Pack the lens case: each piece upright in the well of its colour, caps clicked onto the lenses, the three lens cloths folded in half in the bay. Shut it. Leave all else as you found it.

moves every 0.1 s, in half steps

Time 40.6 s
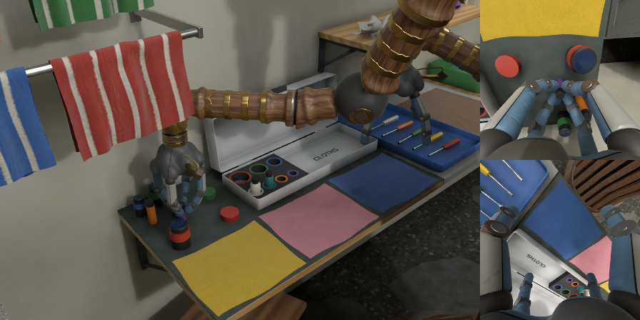C531 R600648533500600500420500440196t500390679i609500679m500609679r391500679e689611491 L457675486497600494481494402014t500517679i517500679m500484679r484501679e561598470

Lt500490495i488500492m500514492r515499492
L503494500t500492496i491500495m500511494r512499494
L503478500
L506460503
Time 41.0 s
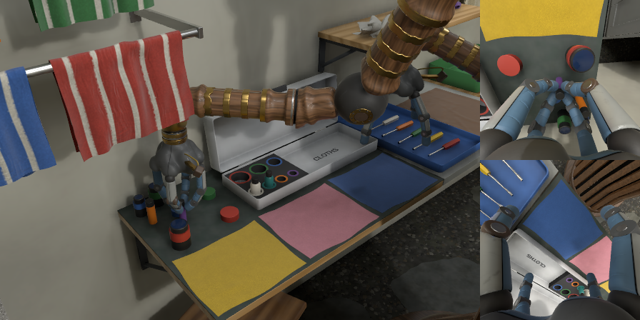C531 R600648534500600500420500440196t500390679i609500679m500609679r391500679e689611491 L457672486497600494481494402013t500516679i517500678m501484679r484500679e561598470

L515452510
L526448516e519498512
L542446527t500492496i489500494m499513493r513500493
L555446536t500491495i488500493m499514492r515500491
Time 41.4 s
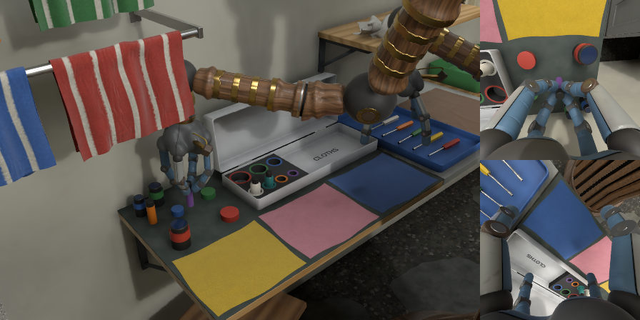C531 R600648533500600500420500440196t500390679i609500679m500609679r391500679e689611491 L462662491497600495481494402013t500516679i517500678m501484679r485500679e566598471

L567458533t500490494i486500492m499516491r516500490
L575472531r516500491
L582480530t500490495e549516479
L584482528
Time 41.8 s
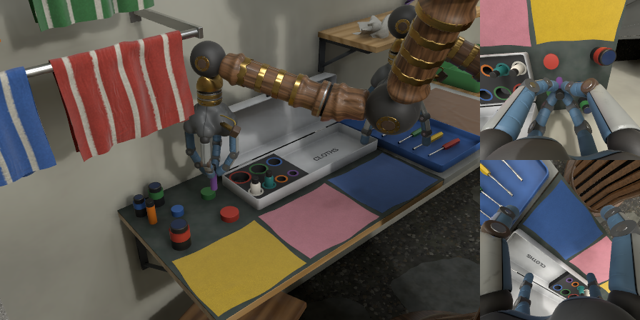C531 R600648533500600500420500440196t500390679i609500679m500609679r391500679e689611491 L480654499496600494481494402012t500516678i517500678m500484679r485500679e577602466

L585484530
L584486528
L578490534e529510476
L571496538e526504487
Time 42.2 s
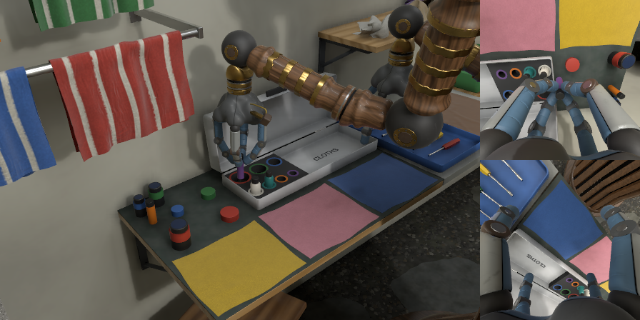C531 R600648533500600500420500440196t500390679i609500679m500609679r391500679e689611491 L497651506496600494481494402012t500516679i517500678m500484679r485500679e585606457

L569498542e523502492
L566500542
L565500543
L565500543t500492495i489500494m499513493r514500492
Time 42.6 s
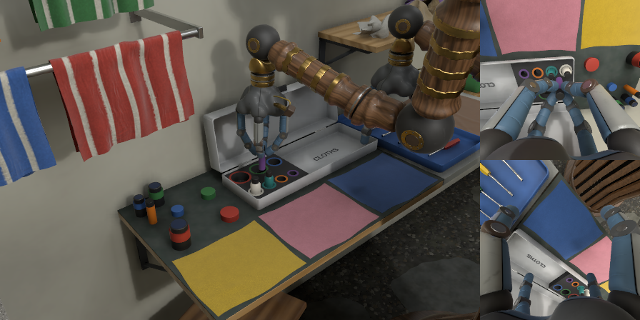C531 R600648534500600500420500440196t500390679i609500679m500609679r391500679e689611491 L511651516497600494481493402012t500516679i517500678m500484679r485500679e589607454

L565498543t500491495i487500493m499515492r515500491
L565498543i489500494m499513493r514500492e522498509
L565500543t500493496i490500495m499512494r512500493e525496512
L562500540i491500495m499511494r511500494
